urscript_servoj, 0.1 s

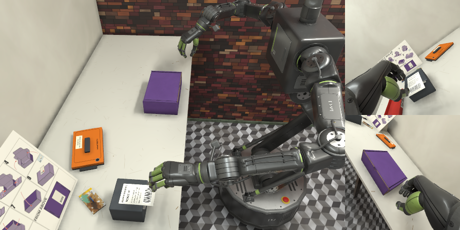R joints 45 70 -42 126 60 -66 33, 451 -254 954, 9 4 -100, 94 31 10, 21, tips 15 29 124, 21 65 125, 4 65 125, -12 66 122, -27 68 110. L joints 55 77 -62 79 113 -14 -30, 597 503 954, 53 -7 -85, -84 11 -53, 29, tips 15 -25 124, 21 -69 125, 4 -69 125, -13 -70 121, -27 -72 109. Torso joints 395. Base. Camera 564 1013 1711, -1 -73 -68, -100 4 -2
servoj([0.7892, 1.2209, -0.7273, 2.2047, 1.0400, -1.1474, 0.5842]) # right
rq_move(200) # right
set_thumb([0.015, 0.029, 0.124]) # right
set_index([0.021, 0.065, 0.125]) # right
set_middle([0.004, 0.065, 0.125]) # right
set_ring([-0.012, 0.066, 0.122]) # right
set_little([-0.027, 0.068, 0.110]) # right
servoj([0.9522, 1.3433, -1.0893, 1.3735, 1.9649, -0.2447, -0.5268]) # left
rq_move(178) # left
set_thumb([0.015, -0.025, 0.124]) # left
set_index([0.021, -0.069, 0.125]) # left
set_middle([0.004, -0.069, 0.125]) # left
set_ring([-0.013, -0.070, 0.121]) # left
set_little([-0.027, -0.072, 0.109]) # left
set_torso([0.395])
set_base([0.000, 0.000, 0.0000])

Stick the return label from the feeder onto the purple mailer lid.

rq_move(201) # right
set_thumb([0.015, 0.029, 0.125]) # right
servoj([0.7694, 1.3310, -0.9268, 1.3849, 2.1644, -0.1727, -0.7646]) # left
set_thumb([0.015, -0.024, 0.124]) # left
